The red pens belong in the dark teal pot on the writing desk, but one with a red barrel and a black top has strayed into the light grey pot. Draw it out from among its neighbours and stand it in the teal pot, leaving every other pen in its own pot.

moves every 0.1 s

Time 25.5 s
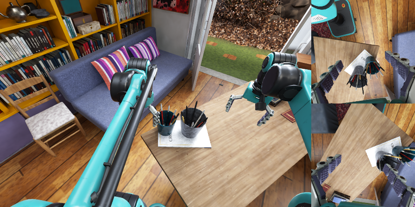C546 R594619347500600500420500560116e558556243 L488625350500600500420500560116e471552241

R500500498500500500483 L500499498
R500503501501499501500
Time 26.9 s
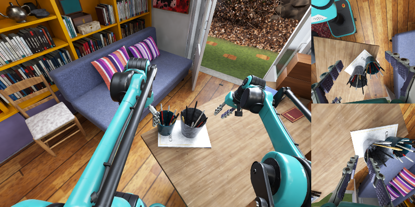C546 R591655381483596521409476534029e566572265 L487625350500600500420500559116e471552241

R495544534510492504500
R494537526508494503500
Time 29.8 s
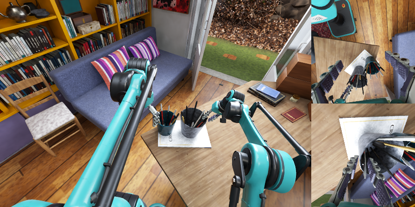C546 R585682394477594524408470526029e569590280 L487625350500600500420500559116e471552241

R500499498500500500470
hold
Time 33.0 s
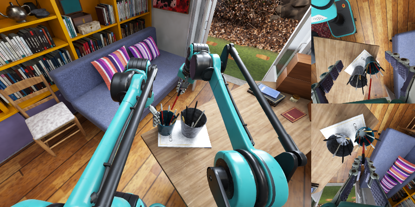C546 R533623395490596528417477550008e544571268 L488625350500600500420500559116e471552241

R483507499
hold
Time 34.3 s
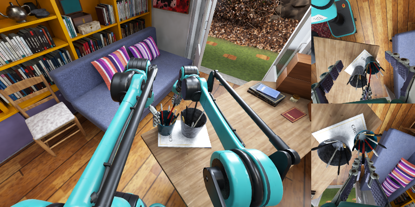C546 R530646395491596528417477551008e542572269 L488625350500600500420500560116e471552241

R500564498
R500558498
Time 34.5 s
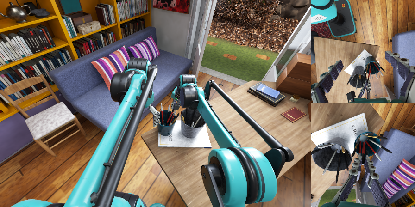C546 R530659395491596528417477551008e542574271 L488625350500600500420500560116e471552241

R500550498
R501544498
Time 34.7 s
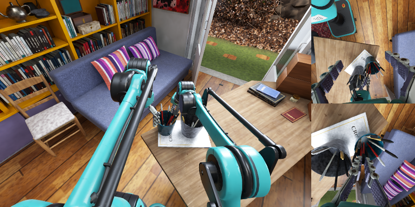C546 R530668395491596528417477551008e542576273 L488625350500600500420500559116e471552241

R501536498
R501529498
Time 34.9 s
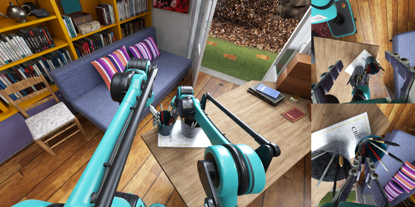C546 R530674395491596528417477551008e542578275 L488625350500600500420500559116e471552241

R500521498
R500515498500500500516
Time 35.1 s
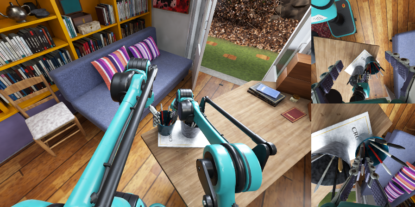C546 R530678395491596528417477551008e542579276 L488625350500600500420500559116e471552241

hold
hold
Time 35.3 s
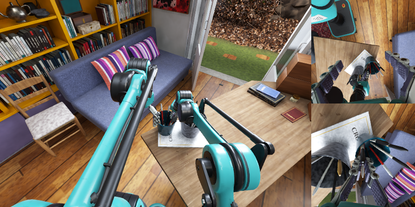C546 R530680395491596528417478551012e542580277 L488625350500600500420500559116e471552241

hold
hold
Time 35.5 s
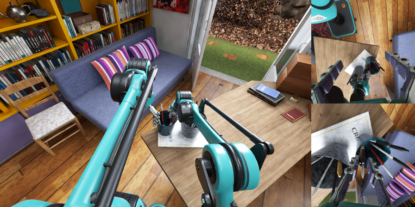C546 R530681395491596528417478551024e542580277 L488625350500600500420500559116e471552241

hold
R501491497
R501482496
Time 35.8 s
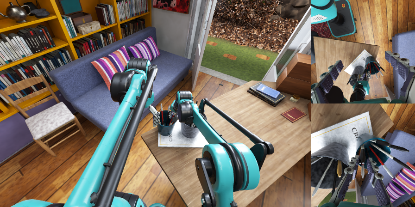C546 R530680395491596528417478551024e542580277 L488625350500600500420500559116e471552241

R502469493
R502459492501500500540
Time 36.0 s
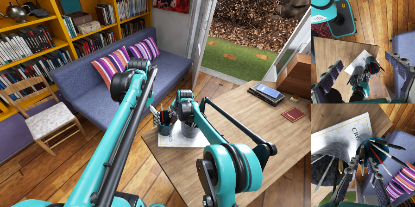C546 R530678395491596528417478551024e542578275 L488625350500600500420500559116e471552241

R503447490501500500540
R503440490500500500540
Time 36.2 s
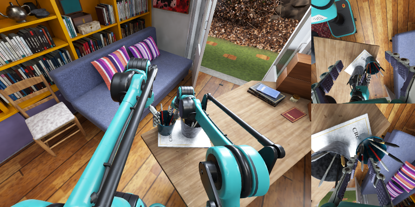C546 R530670393491596528417477551040e542575272 L488625350500600500420500559116e471552241

R503438490500500500540
R503442490500500500540
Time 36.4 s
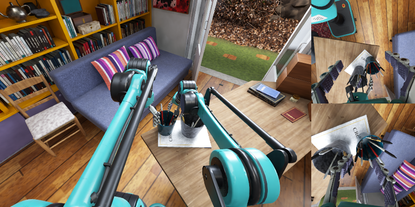C546 R531660392491596528417478551069e543572269 L488625350500600500420500560116e471552241

R502451492500500500540
R502461493501500500527
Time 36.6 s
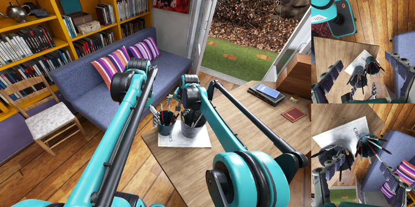C546 R531652391491596528417478551109e543569266 L488625350500600500420500560116e471552241

R501475495
hold
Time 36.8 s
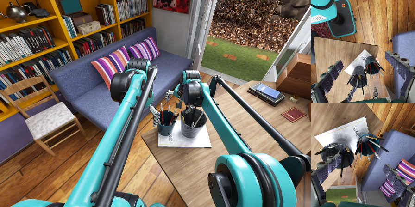C546 R532647390491596528417478551116e543568264 L488625350500600500420500559116e471552241

R500494498
R500497499500500500500
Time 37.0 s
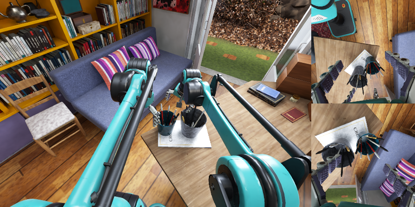C546 R532646390491596528417477551116e543568264 L488625350500600500420500559116e471552241

hold
hold
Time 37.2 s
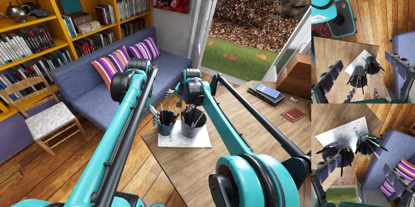C546 R532646390491596528417477551116e543568264 L488625350500600500420500559116e471552241

hold
hold
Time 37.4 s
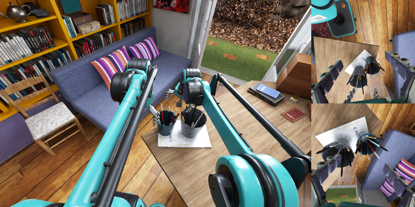C546 R532646390491596528417478551116e543568264 L488625350500600500420500559116e471552241

hold
hold
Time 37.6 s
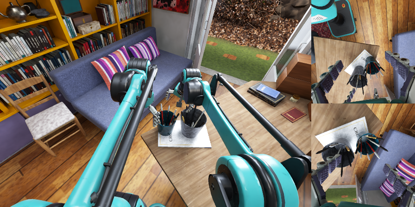C546 R532646390491596528417478551116e543568264 L488625350500600500420500559116e471552241

hold
hold
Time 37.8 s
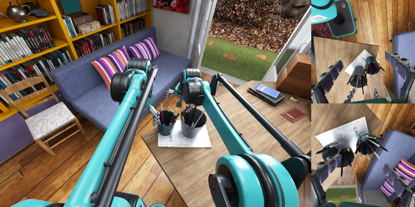C546 R532646390491596528417478551116e543568264 L488625350500600500420500559116e471552241

done
